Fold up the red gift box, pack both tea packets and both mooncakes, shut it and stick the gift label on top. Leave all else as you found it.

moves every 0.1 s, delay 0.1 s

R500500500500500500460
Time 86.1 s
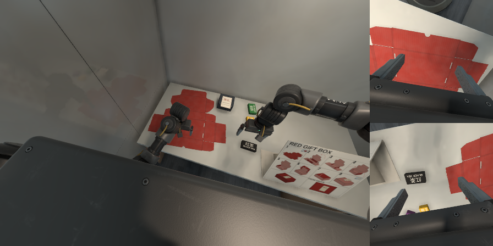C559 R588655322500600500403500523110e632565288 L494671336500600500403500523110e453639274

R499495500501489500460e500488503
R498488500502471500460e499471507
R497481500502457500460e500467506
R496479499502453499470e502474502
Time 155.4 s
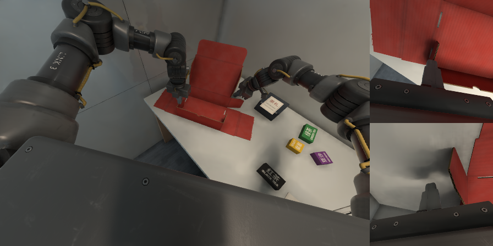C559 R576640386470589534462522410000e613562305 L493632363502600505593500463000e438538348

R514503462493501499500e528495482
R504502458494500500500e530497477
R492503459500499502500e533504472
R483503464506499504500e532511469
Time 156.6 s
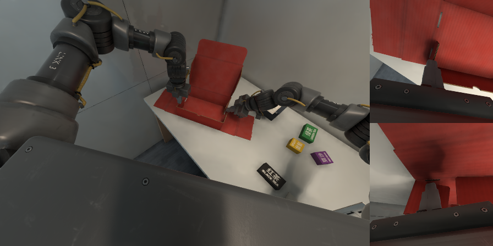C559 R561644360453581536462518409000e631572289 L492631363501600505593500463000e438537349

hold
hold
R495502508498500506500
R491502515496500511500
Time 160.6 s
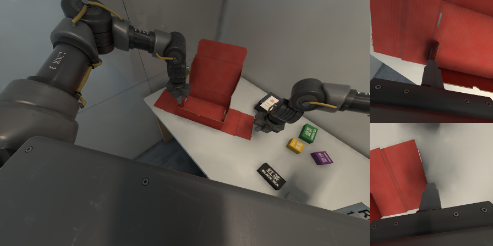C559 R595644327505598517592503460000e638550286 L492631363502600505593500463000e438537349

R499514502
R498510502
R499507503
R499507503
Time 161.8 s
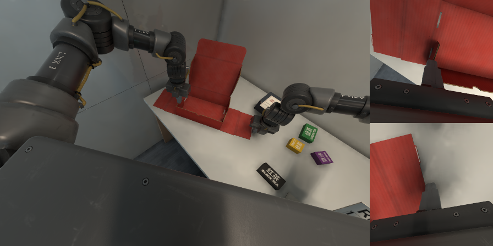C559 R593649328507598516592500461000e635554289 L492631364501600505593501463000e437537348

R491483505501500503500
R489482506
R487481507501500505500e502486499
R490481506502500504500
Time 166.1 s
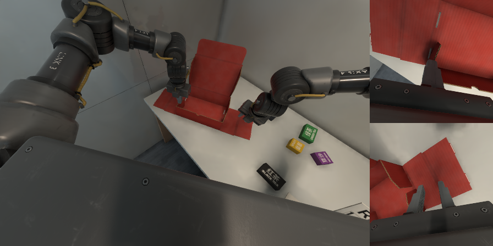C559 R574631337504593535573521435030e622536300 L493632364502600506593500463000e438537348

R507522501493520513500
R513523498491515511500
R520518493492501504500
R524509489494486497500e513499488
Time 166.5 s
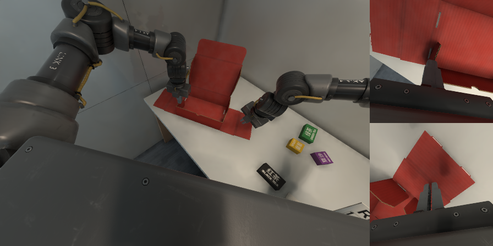C559 R578640337496597525551523417000e628544296 L493632364502600506593500463000e438537348

R524503487495478493500e510492490
R522499489496476492500e506488493
R521499489497475491500e506491493
R520500490498476491500e506493493
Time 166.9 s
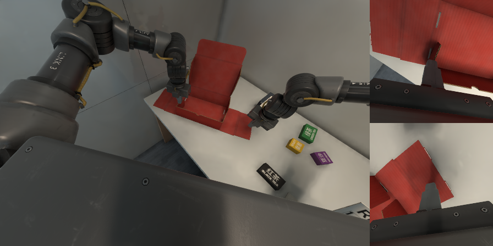C559 R586641332498598519572514432000e632543292 L493632364502600506593501463000e438537348

R518509491498478491500e504501496
R516518493498481493500e501506499
R510522496498488495500e499511502
R504519500
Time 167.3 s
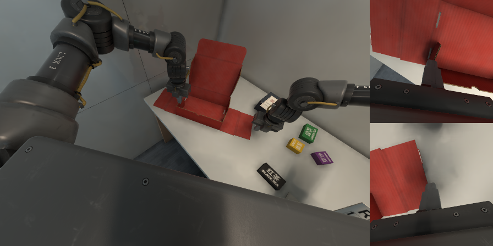C559 R593643328504598517590503457000e634542290 L493631364502600506593501463000e438537348

R500513502
R499510502
R499507502
R498506503
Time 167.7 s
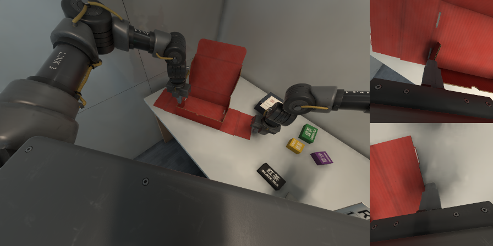C559 R594649328506598517592501461000e633546291 L493631364502600506593500463000e438537348

R494504504
R489502506
R489500506500500501500
R491497506
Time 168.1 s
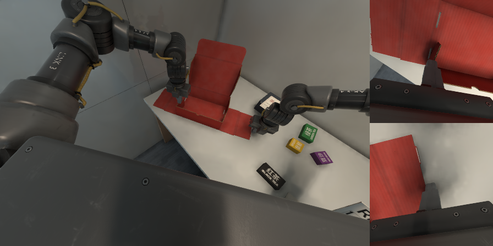C559 R593650328507598516592500461000e632546292 L492632364501600506593501463000e437537349

R493492505
R493487505
R491483505
R489481506501500503500
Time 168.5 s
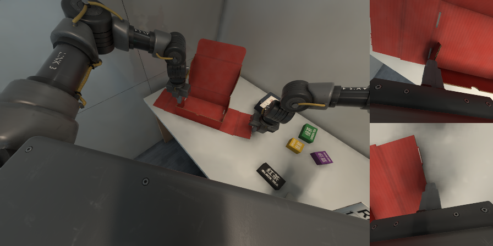C559 R592646329507598516592500461000e631545293 L492631364501600506593501463000e437537349

R487481507502500505500
R485481508502500506500
R483484509502500506500
R481488510502499506500e499492500
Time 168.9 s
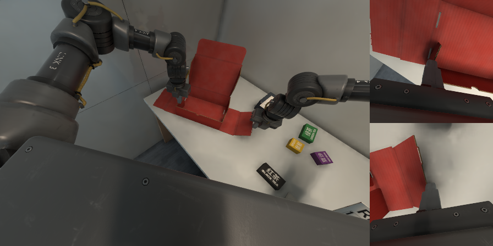C559 R589638330503598518592504461000e632540292 L492632364501600506593501463000e437537349

R478494511503499506500
R476500512503500506500
R476505512
R477506512501500503500
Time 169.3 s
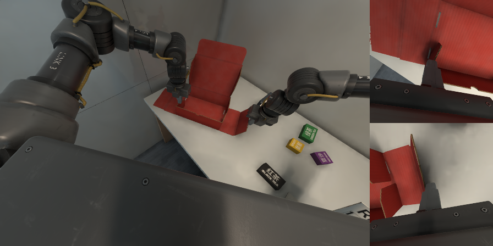C559 R582635333496598521591512461000e631538292 L493632364502600506593500463000e438537349

R478501511503500499500
R480495509506501496500
R480485510508501493500
R478480511508501492500
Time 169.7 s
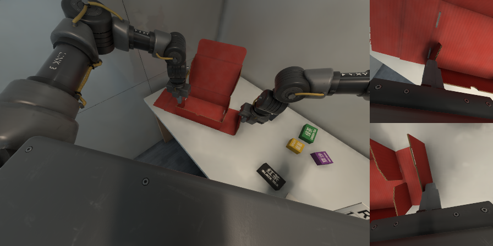C559 R574634336500596527591511461000e625539298 L493632364502600505593500463000e437537348

R475479513509501492500
R474482514509501492525e457481523
R477487512507500493500e458484520
R481491510505500495540
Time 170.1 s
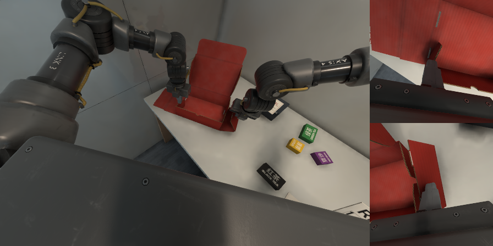C559 R565626340510592538592506461003e611532307 L493631364502600506593500463000e437537348

R483496509504500499538
R482499510503500502540
R480504511502500504532
R482508510501500504500
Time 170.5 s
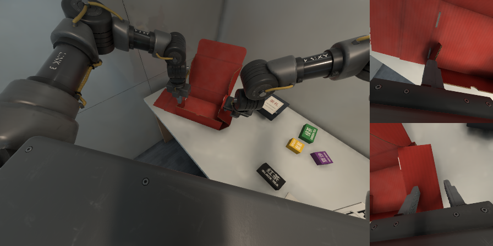C559 R557624344512589543592507461061e600530311 L493632364502600506593501463000e437537349

R489507506
hold
R499502502500500501500
hold
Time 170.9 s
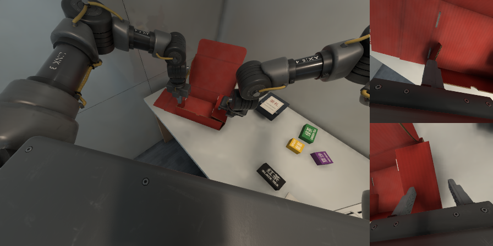C559 R554626345509589544592510461070e598532312 L493632364502600505593500463000e438537348

hold
hold
L498512499
L497512497
L496512495
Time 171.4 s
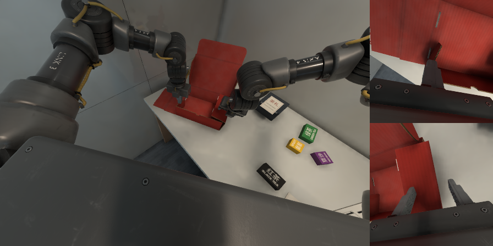C559 R554626345508589544591511461070e599532312 L493632364502600506593500463000e437537348

L495512494
L495513494
hold
hold
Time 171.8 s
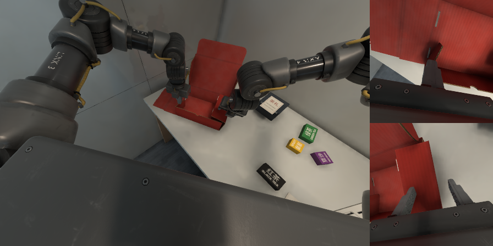C559 R553626345508589544591511461071e599532312 L492631363503600507593500463000e436537348

hold
L495514495
L494514493
L493514492
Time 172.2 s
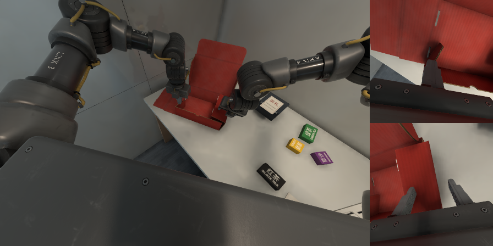C559 R554626345508589544591511461071e599532312 L492631362503600507593500463000e436537348

L492514492
L493515494
hold
hold
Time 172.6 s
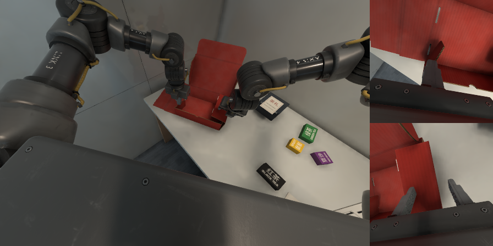C559 R554626345508589544591511461070e599532312 L492631361503600507593500463000e435537348

L493513501499501501500
L493510505500503501500
L493507508503502500500
L495505508505501498500
L500504510507500497500
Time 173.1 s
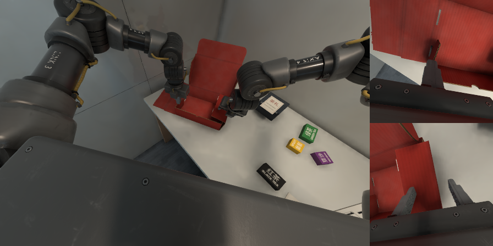C559 R553626345508589544591511461070e599532312 L491631362504600508592500461000e434536348

L504504513509500497500
L506504516510500497500
L507504517509500496500
L507505516508500496500
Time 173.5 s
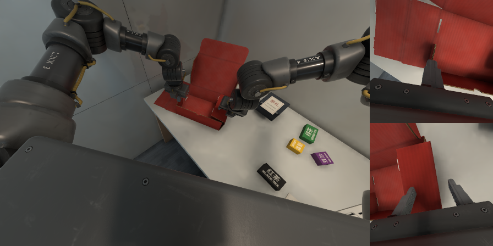C559 R554626345508589544591511461071e599532311 L492631367508598519592501461000e432537348

L506508514507500497500
L504513510505500498500
R500501500 L502516505
R499502499 L499517500
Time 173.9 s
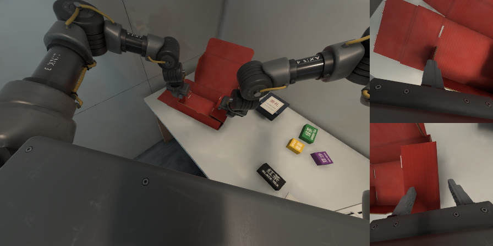C559 R554626345508589544591511461070e599532312 L494631372512595528592500461000e432539348

R498503497 L497517496
R497503495 L495517491
R496501494 L494517488
R497501495 L493517488
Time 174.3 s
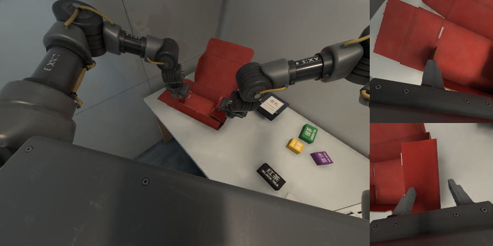C559 R553626343508589545591511461071e598532312 L494631372513594531592500461000e430539348

hold
hold
R499501503 L494518496
R499501502
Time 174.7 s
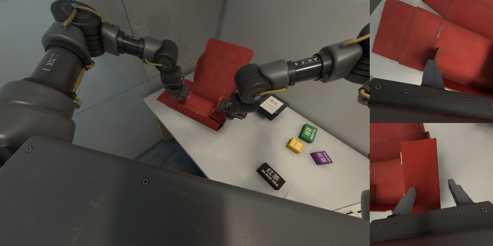C559 R552626342508589545591511461071e597532313 L494631370513594532592500461000e430539348

hold
hold
L492517492
L490517489
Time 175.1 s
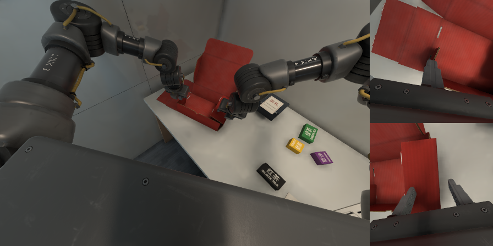C559 R552626342508589544591511461070e597532312 L494631370514594532592500461000e429539348

L488518486
L488519485
L488521485
L488522487e501509501
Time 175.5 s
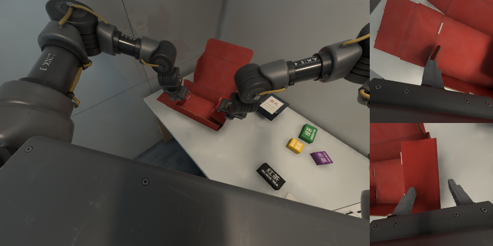C559 R552626342508589545591511461070e597532313 L492630367514594532592500461000e428539348

R500502503 L490523491
hold
hold
hold
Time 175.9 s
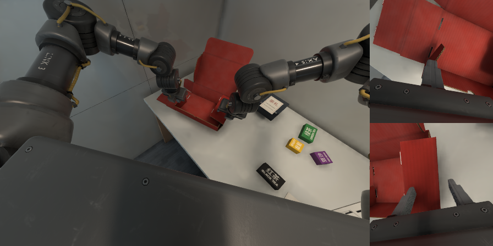C559 R552626342508589545591512461071e597532313 L491630365515594532592499461000e427538348

hold
hold
L492514500
L494504503
L499491511
